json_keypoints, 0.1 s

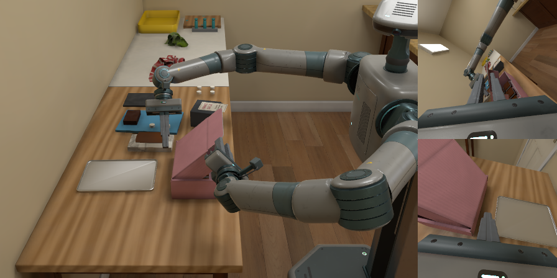R 772 -90 908, -7 70 -71, 100 10 0, 0. L 574 129 1038, 8 -100 -5, -67 -1 -74, 19. Base. Camera 599 1232 1708, 1 -86 -51, -100 -1 -1
{"right": {"points": [779.8, -174.4, 992.4, 761.7, -90.8, 907.6, 781.6, -88.9, 907.6]}, "left": {"points": [564.8, 248.2, 1044.9, 560.8, 128.5, 1024.1, 586.9, 128.9, 1052.9]}, "base": [0.0, 0.0, 0.000]}

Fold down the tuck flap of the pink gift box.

{"right": {"points": [769.7, -153.5, 971.3, 751.4, -70.1, 886.5, 771.4, -68.1, 886.4]}, "left": {"points": [567.6, 221.6, 1044.1, 563.7, 101.9, 1022.7, 590.0, 102.3, 1052.1]}, "base": [0.0, -0.2, 0.000]}
